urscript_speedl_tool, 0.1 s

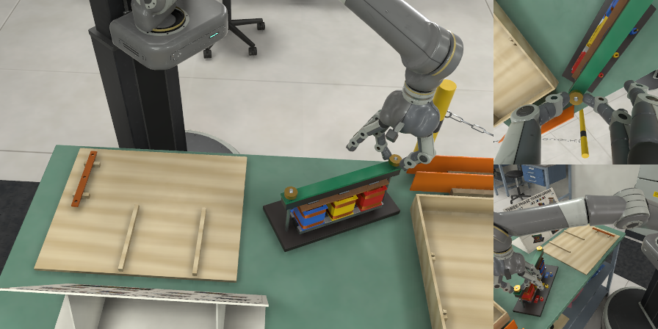R 335 826 759, 0 100 0, -77 0 64, 22, tips 0 -23 175, 30 95 177, 0 22 178, -30 94 177. Base. Camera 1795, 1 75 66, 100 -1 0

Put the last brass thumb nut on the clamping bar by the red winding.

speedl(in_tool([-0.001, 0.003, -0.002, 0.02, 0.00, 0.09]), a=5)
rq_move(212)
set_thumb([0.000, -0.017, -0.003])
set_index([0.000, 0.000, 0.000])
set_middle([0.000, 0.013, -0.002])
set_ring([0.000, 0.000, 0.000])
set_base([0.000, 0.000, 0.00])
